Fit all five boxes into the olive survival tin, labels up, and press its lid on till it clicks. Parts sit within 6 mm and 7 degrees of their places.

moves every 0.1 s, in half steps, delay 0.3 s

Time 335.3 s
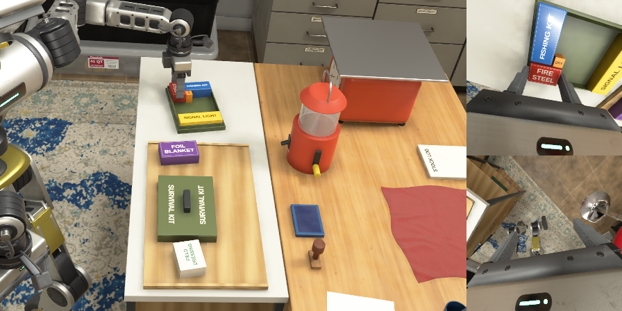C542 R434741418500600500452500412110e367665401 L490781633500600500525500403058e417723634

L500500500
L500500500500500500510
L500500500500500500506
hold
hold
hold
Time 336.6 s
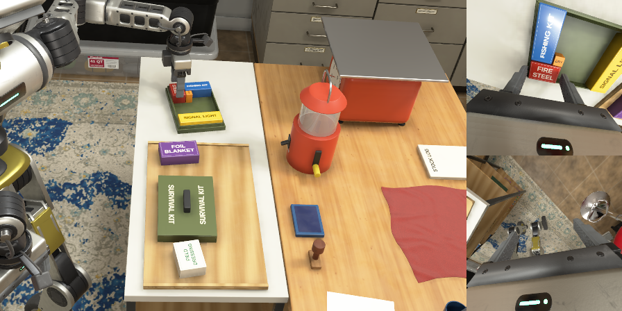C542 R434741418500600500452500412110e367665401 L490779633500600500525500403075e417722634

L506492400500502500500e536496501
L508498400e544492501
L508500400498502500500e554490499
L508500398e564484497
L506500398498502500500e572480493
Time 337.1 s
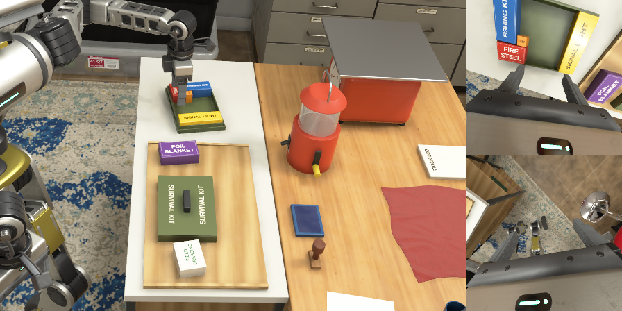C542 R434741418500600500452500412110e367664401 L491771611501600500524500403076e423721635

L506500400e580470489
L508500406500502500500e586456484
L506500414e584452479
L503500436498502500500
L501500460
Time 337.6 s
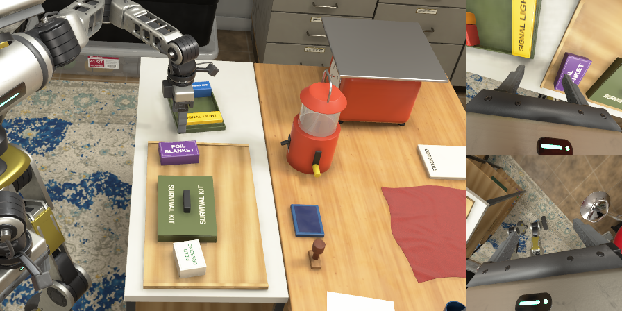C542 R434741418500600500452500412110e367665401 L493771583500600500522500402076e441716634

L502500482
hold
hold
hold
L500510500
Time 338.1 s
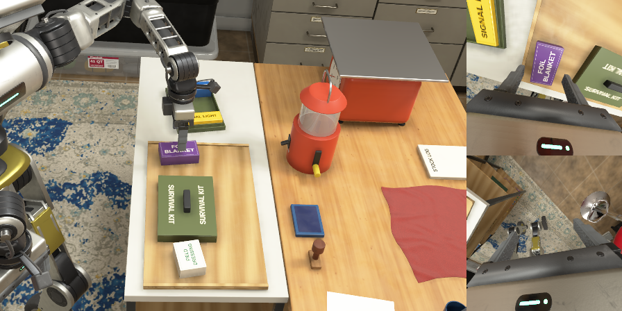C542 R434741418500600500452500412110e367664401 L494771568500600500521500402076e456708629

L500524498
L500538498
L500542500
L500534500
L500520500
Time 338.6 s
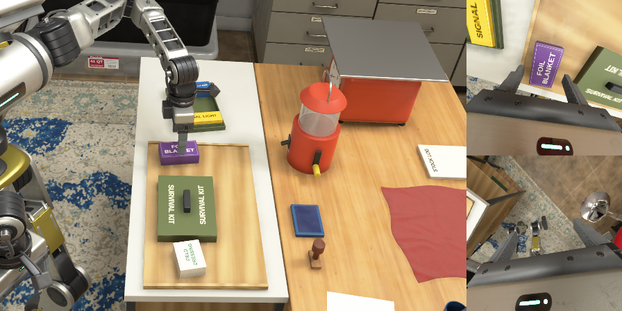C542 R434741418500600500452500412110e367664401 L494774568500600500521500402076e457707629

L500508500
L500502500
hold
L500500500500500500479
hold
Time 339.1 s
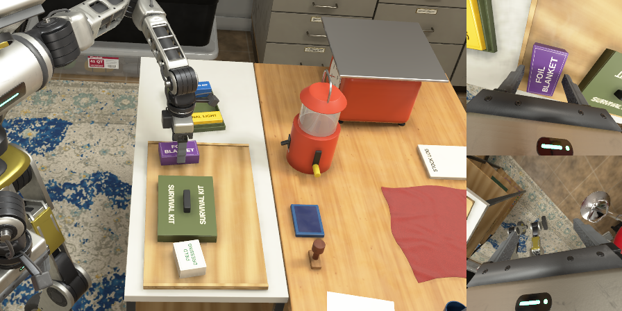C542 R434741418500600500452500412110e367664401 L494781568500600500521500402076e458707628

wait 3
L500500500500500500495
hold
hold
L500484500
L500466502
L502446510500504500500
L506434520500510500500
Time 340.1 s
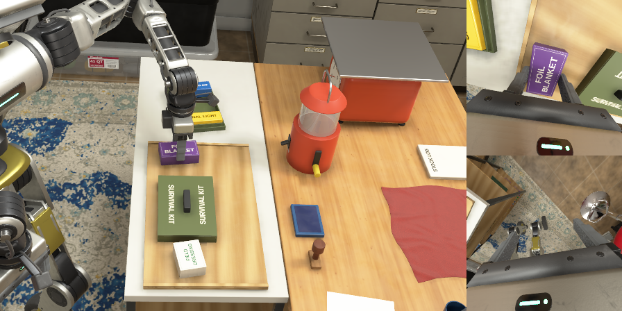C542 R434741418500600500452500412110e367664401 L494781568500600500521500402058e459707628

L509448532500522502500
L511472542500534502500
L515486546500538500500
L515490548500538500500
L515494550502538500500
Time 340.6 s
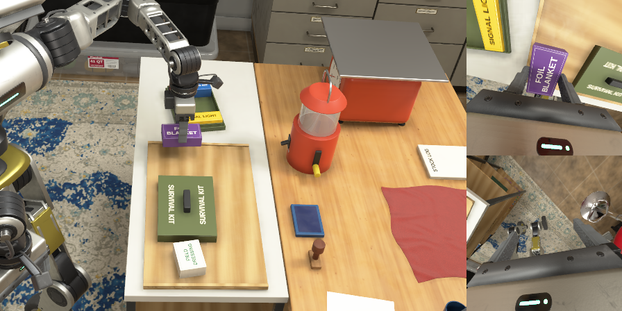C542 R434741418500600500452500412110e367664401 L496768572500600500512500401058e453709631

L515496550502538500500
L515498550500538500500
L513500550500538500500
L513500550500538498500
L515500550500540498500
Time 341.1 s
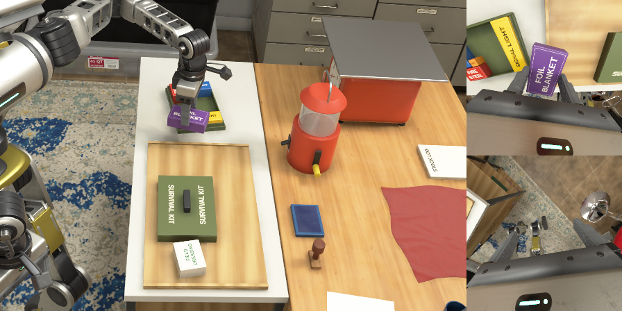C542 R434741418500600500452500412110e367664401 L500765586500600500476500403058e445711633

L515500550500540500500
L515500550502538500500
L513500550502538500500
L513500548500538500500
L515504548500538500500e496506500
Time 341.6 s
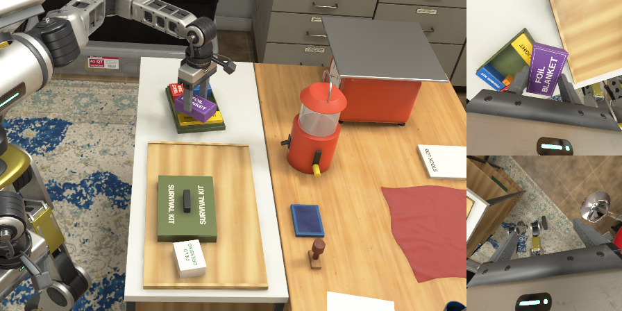C542 R434741418500600500452500412110e367665401 L503765599500600499443499418058e440712634

L515506550500538500500
L515508548500538500500
L513512546500538500500
L513520540502538500500
L509526534502534500500
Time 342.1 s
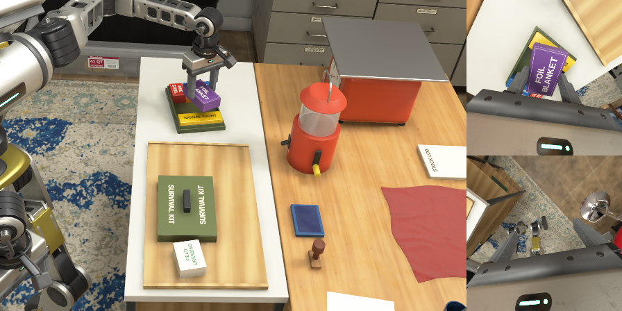C542 R434741418500600500452500412110e367665401 L507766613500600499418499443058e438712635

L504524520500526498500
L502516508500516498500
L500508502
hold
hold
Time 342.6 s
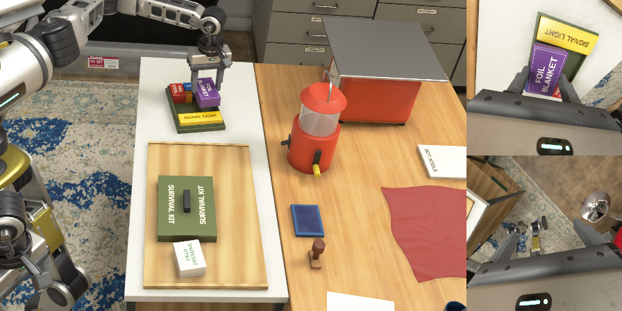C542 R434741418500600500452500412110e367665401 L510771623500600500404500472058e439711635

hold
L502502500
L502506500e506508498
L502510500
L500514500
L500520500
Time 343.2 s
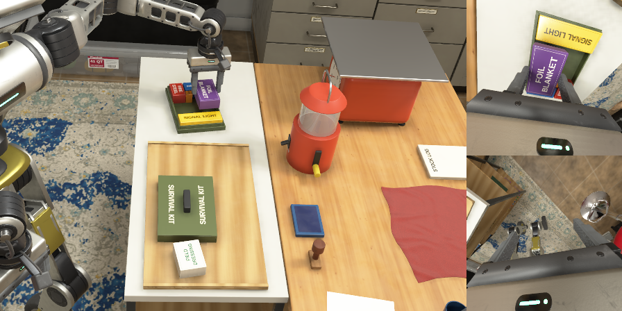C542 R434741418500600500452500412110e367665401 L510773623500600500403500475058e439711635

L500526500
L500526500
L500522500
L502516500
L502512500500502500500
